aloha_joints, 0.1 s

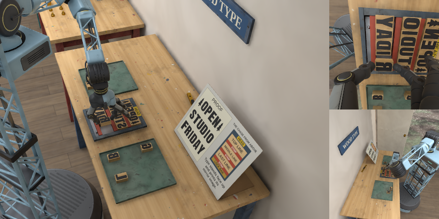R joints -14 101 -50 137 130 73 -96, 276 -260 938, 2 -2 -100, 79 -61 3, 47, tips 0 -37 176, 30 111 167, 0 34 178, -30 111 168. Torso joints 861. Base. Camera -603 -1002 2139, 64 31 -71, 49 -87 5
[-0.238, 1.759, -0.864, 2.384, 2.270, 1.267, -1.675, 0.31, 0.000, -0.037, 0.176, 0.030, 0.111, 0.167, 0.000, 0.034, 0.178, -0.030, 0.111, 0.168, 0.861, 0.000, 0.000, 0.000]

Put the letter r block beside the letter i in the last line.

[-0.237, 1.764, -0.857, 2.375, 2.277, 1.264, -1.677, 0.21, 0.000, -0.033, 0.175, 0.030, 0.111, 0.167, 0.000, 0.030, 0.177, -0.030, 0.111, 0.168, 0.861, 0.000, 0.000, 0.000]
